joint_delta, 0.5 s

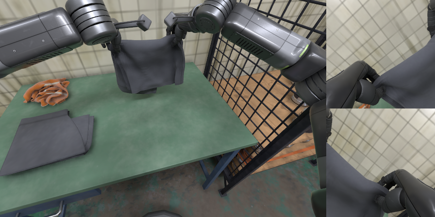R joints 99 39 -74 93 54 -62 45, 645 -142 1136, 41 11 -91, 88 21 42, 3, tips 18 42 123, 28 59 126, 4 60 127, -13 51 122, -28 52 109. L joints 106 26 -83 97 43 -82 73, 614 60 1137, 42 2 -91, -90 -4 -42, 2, tips 16 -43 122, 16 -61 126, 3 -59 126, -13 -54 122, -27 -54 109. Torso joints 264. Base. Head -9 43. Camera 108 -22 1354, 68 -10 -73, -15 -99 0

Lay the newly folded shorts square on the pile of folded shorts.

R500501500502500500500497t503533482i491477490m501485493r500500500l500500500 L500500501500500500500498t504470483i504523491m502512494r500501499l500499500 B499612520 E501500
